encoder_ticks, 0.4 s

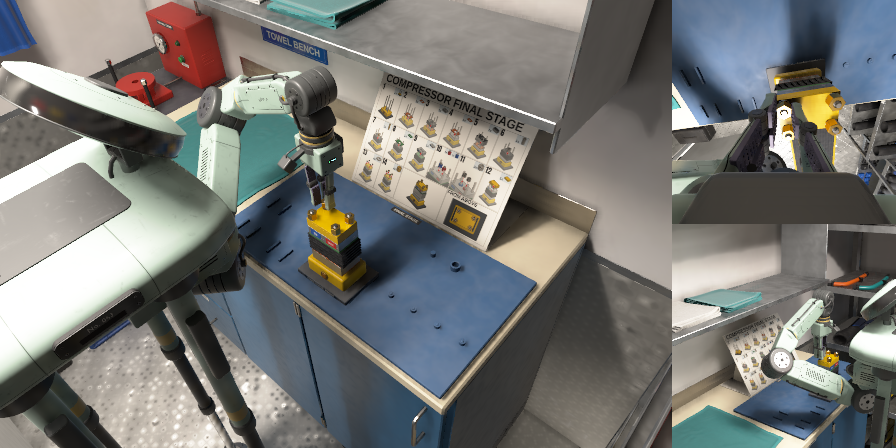R joints -48 112 42 122 -138 -113 -85, 461 -98 212, 0 0 -100, -16 -99 0, 18. Torso joints 617. Base. Camera -50 -705 912, 47 54 -70, 69 -72 -9
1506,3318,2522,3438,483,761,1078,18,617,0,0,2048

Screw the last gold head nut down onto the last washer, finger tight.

1517,3304,2518,3438,487,750,1654,9,617,0,0,2048
